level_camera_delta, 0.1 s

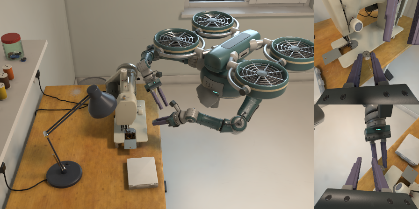R 35 1211 1644, 45 74 -49, -73 0 -68, 28. L -2 1282 1597, -74 52 43, 50 0 86, 23. Camera 1396, 0 59 81, 100 0 0

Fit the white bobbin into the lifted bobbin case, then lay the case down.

R495496514500500500500 L468515501500483500477
